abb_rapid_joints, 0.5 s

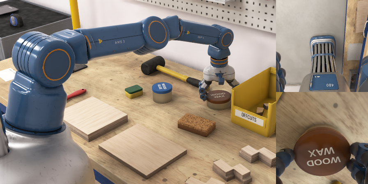R joints 88 71 -28 23 30 67 -140, -5 -815 948, 1 -5 -100, 77 64 -3, 80, tips 0 -52 115, 16 50 117, -15 51 117. L joints -31 43 -10 77 -12 69 119, 517 -6 1237, 0 0 -100, 0 -100 0, 115, tips 0 72 116, 15 -71 117, -15 -71 117. Torso joints 348. Camera -808 265 1656, 67 -58 -46, -68 -73 -6
T_ROB_R: MoveAbsJ [88.3,70.8,-27.8,22.5,30.2,66.6,-139.5], vmax, fine, tool0;
T_ROB_R: g_MoveTo 80.2;
T_ROB_R: Set_thumb [0.0,-52.5,115.4];
T_ROB_R: Set_index [15.5,50.0,117.2];
T_ROB_R: Set_middle [-15.1,50.7,117.4];
T_ROB_L: MoveAbsJ [-31.4,43.1,-10.0,76.6,-12.3,69.3,118.8], vmax, fine, tool0;
T_ROB_L: g_MoveTo 114.6;
T_ROB_L: Set_thumb [0.0,72.0,115.6];
T_ROB_L: Set_index [15.2,-70.7,117.3];
T_ROB_L: Set_middle [-15.2,-70.7,117.3];
Set_torso [348.3];

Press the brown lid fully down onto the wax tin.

T_ROB_R: MoveAbsJ [88.0,70.5,-27.5,24.5,30.5,64.6,-140.2], vmax, fine, tool0;
T_ROB_R: g_MoveTo 64.2;
T_ROB_R: Set_thumb [0.0,-32.5,114.4];
T_ROB_R: Set_index [13.5,34.0,116.2];
T_ROB_R: Set_middle [-13.1,34.7,116.4];
T_ROB_L: MoveAbsJ [-31.5,43.2,-10.0,76.4,-12.3,69.4,118.9], vmax, fine, tool0;
